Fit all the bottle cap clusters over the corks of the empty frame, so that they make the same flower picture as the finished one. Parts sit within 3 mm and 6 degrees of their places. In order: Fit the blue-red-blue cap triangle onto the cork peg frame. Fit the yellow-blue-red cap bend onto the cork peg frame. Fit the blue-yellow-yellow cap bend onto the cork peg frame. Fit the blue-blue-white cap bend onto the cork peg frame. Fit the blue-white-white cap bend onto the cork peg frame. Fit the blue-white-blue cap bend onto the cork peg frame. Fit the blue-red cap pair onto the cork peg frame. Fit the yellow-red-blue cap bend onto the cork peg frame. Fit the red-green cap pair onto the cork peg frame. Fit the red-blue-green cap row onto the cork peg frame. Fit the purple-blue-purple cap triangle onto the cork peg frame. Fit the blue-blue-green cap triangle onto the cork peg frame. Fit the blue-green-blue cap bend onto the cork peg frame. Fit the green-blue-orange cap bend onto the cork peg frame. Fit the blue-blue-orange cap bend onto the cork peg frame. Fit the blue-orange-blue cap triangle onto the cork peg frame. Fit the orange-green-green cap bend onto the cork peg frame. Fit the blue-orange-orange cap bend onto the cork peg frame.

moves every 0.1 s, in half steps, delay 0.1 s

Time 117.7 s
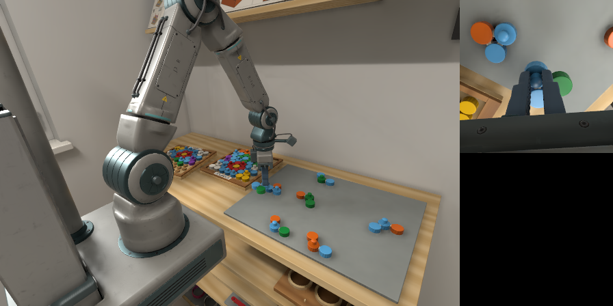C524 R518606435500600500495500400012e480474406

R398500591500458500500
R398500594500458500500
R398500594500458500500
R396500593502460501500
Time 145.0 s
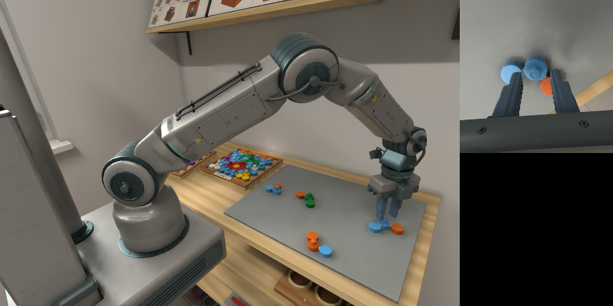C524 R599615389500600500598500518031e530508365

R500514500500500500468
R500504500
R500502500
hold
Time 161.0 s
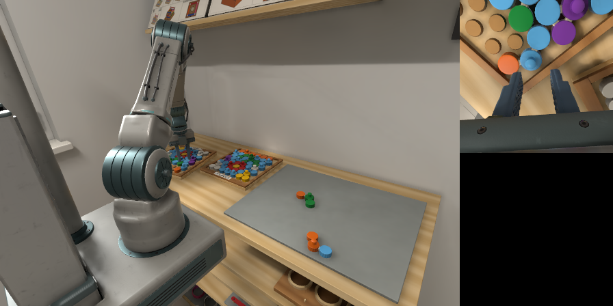C524 R442610497500600500594500534031e460490436

R618500430500540500500
R617500429498540499500
R618498427498540499500
R617500429498540499500
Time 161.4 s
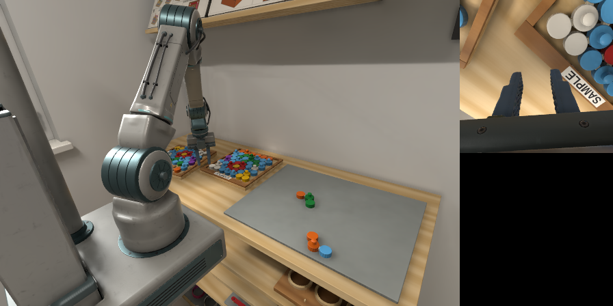C524 R466610483500600501600500507031e469483427

R618500427500538500500
R617500429500538500500
R618500427499540502500
R615500430500540500500
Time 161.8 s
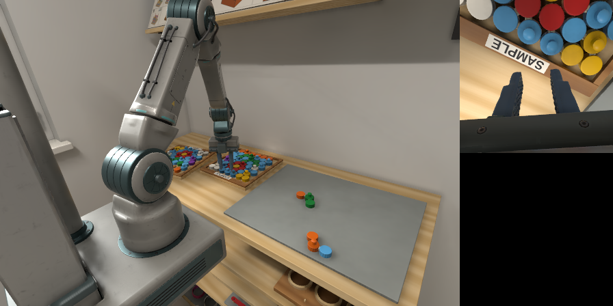C524 R490610468500600500598500480031e479480418

R617500429498540499500
R617500429498538499500
R617500429500540500500
R618500430500540500500
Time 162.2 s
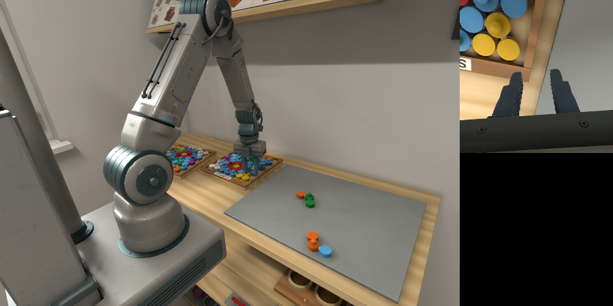C524 R513609454500600500589500454031e488480410

R618500427500540500500
R617500429498538499500
R617502429498538499500
R606506435500536500500
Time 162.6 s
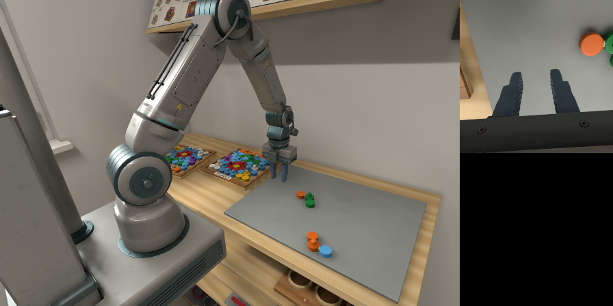C524 R537609440500600500572500431031e498482402

R592514445500532500500
R564522463500522500500
R538528477498514499500
R516520490
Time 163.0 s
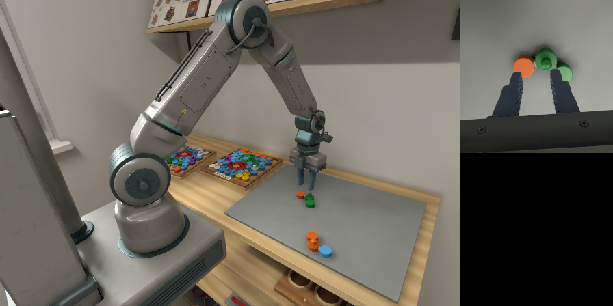C524 R556612429499600500556500417031e507487398

hold
hold
hold
R500518500
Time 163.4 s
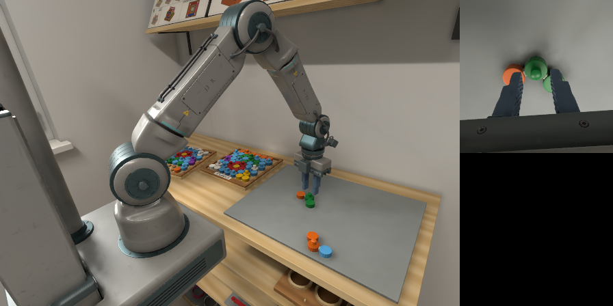C524 R558614427500600499554500416031e509489398

R498532499
R498530499
R500514500501500498468
R500504500
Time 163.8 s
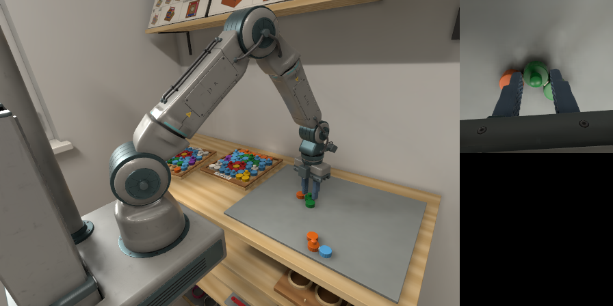C524 R558619427500600499554499416031e510492399

hold
R500502500
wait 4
R499474502
R489448506500498500500
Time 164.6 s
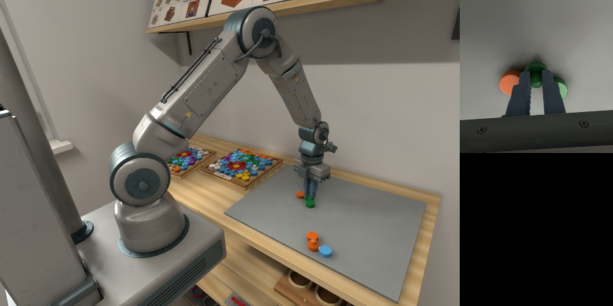C524 R558619427500600500554500416012e511492399

R461434524500490500500
R427446545499482502500
R401464563499476502500
R388482569500472500500e449470519
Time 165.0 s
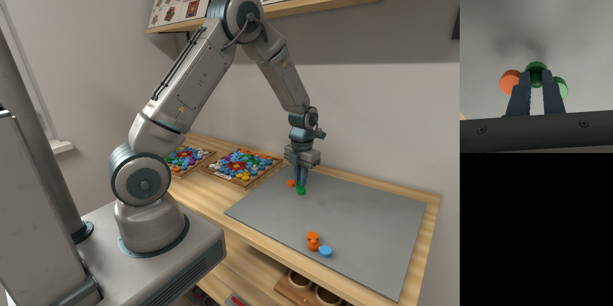C524 R548608433500600500560500420012e503484399

R382494570502470501500e451478524
R382498570502470501500e453484531
R382498573500470500500e450488536
R382500573500470500500
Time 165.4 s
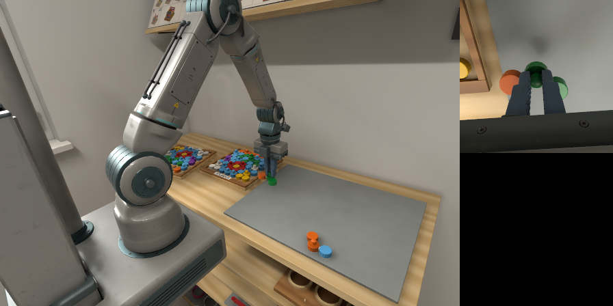C524 R524607447500600500575500434012e492479404

R383500571500470500500
R383500571499470502500
R382500570499470502500
R382500570502470501500
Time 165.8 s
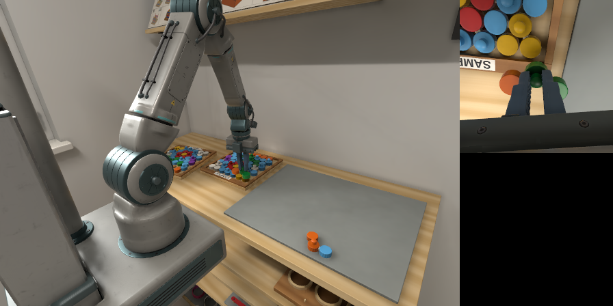C524 R501607462500600499587499451012e482478412

R383500571502470501500
R383500571502470501500
R382500573500470500500
R383500571500468500500
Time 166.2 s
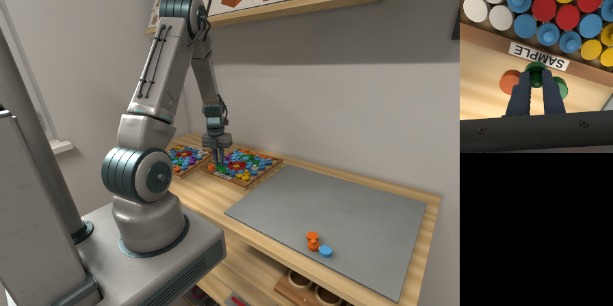C524 R477607476500600500596500471012e472479420

R383500571500470500500
R383500571502470501500
R383500571502470501500
R382500573502470501500
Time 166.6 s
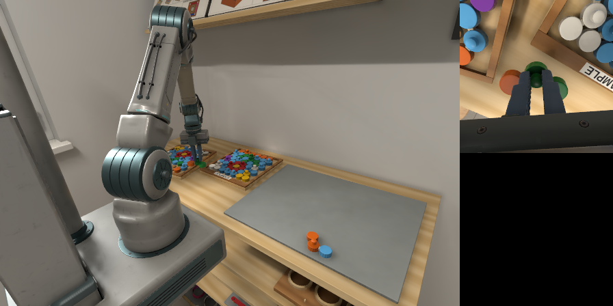C524 R453607490500600500600500492012e462484429

R385500572500470500500
R386500571500470500500
R390504566500472500500
R402508558502476501500
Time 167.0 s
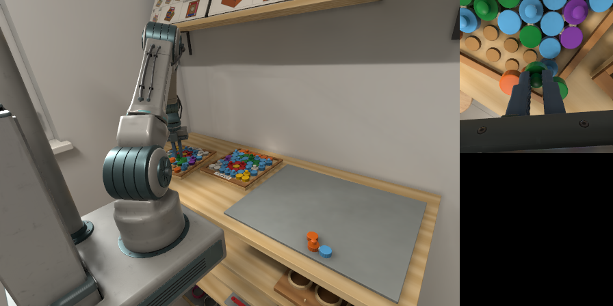C524 R429607505500600499599500513012e452492439

R431514543502484501500
R458518527502490501500
R482512511
hold
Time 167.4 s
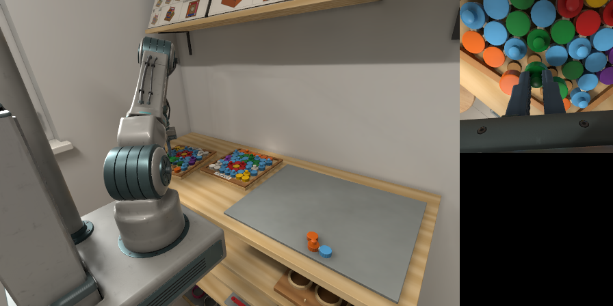C524 R416610512500600500597500523012e445500446

hold
R503500500
hold
hold
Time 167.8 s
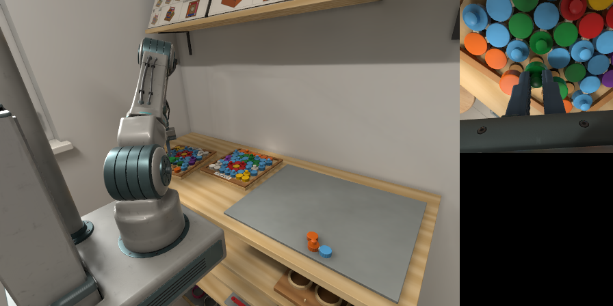C524 R416610513500600500597500523012e444501446

R500514500
R500528500
R500536500
R501530498
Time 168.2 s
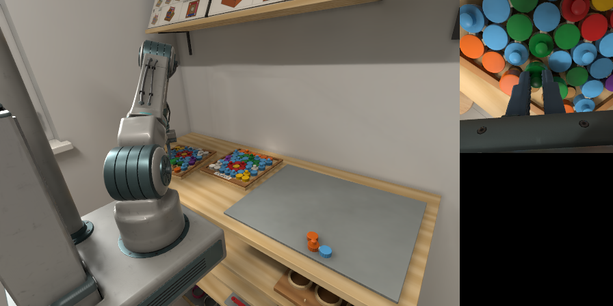C524 R416614513500600500597500523012e444502447

R501522498
R501516498500502500500
R500508500
hold
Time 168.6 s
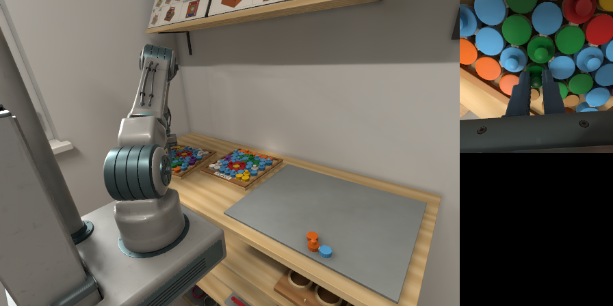C524 R416618513500600500597500523012e444505449

hold
R500500500500500500510
R500500500500500500508
hold
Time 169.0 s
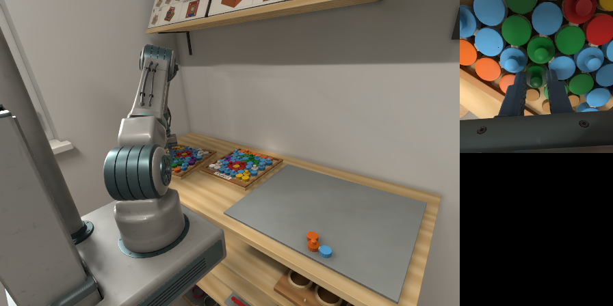C524 R416618513500600500597500523022e444505449

hold
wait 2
R501472498
R505448494
R523450473
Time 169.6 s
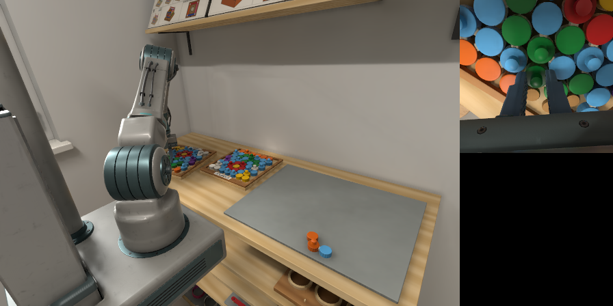C524 R416617513500600500597500523020e444504449

R548476447500500500511
R572494422
R586496406e553442448
R591498397e554444443
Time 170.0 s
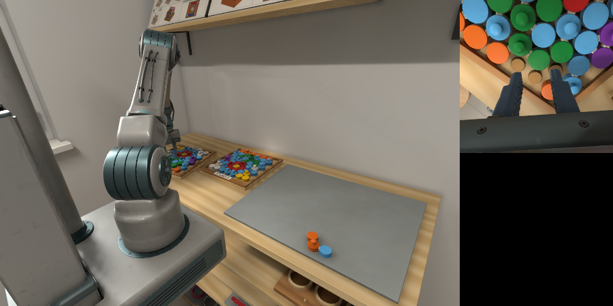C524 R425610504500600500597500523031e449494441

R593498398500502500500e550448442
R593500398e545452441
R593498398e544458443
R593500398e542462441
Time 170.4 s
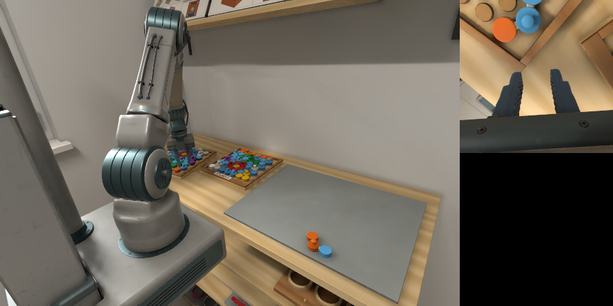C524 R444610483500600501598500522031e459483430

R592500399498502499500e541466440
R590500398
R592498399
R593498398
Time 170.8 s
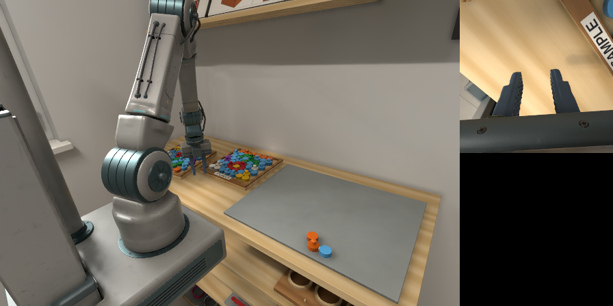C524 R462610463500600500598500521031e468476418

R593500398500502500500
R592500399
R592500399
R593500401
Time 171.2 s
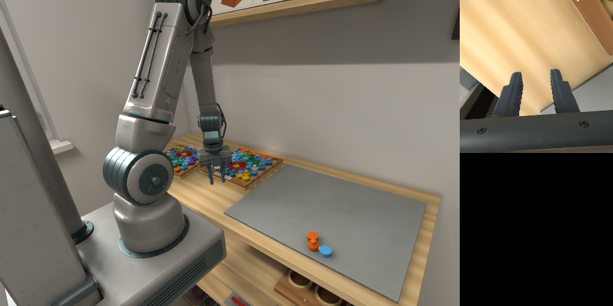C524 R481610442500600501598500520031e477472405

R593500401
R592500399498502499500
R592498399
R592498399
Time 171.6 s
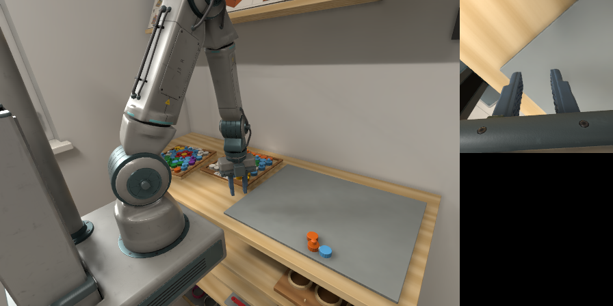C524 R500610422500600500598500520031e485471391

R595500399500502500500
R595500399
R595500399
R593500401500502497500
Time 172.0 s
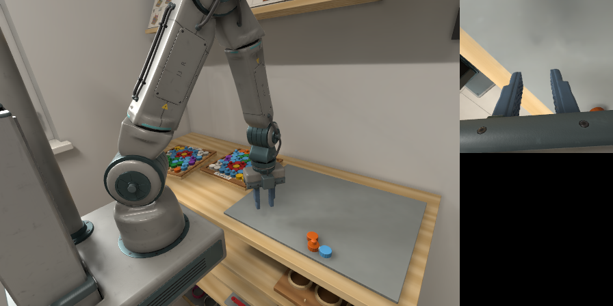C524 R519610402499600500598501518031e493472375

R590502401
R584506409
R573512421
R553520445
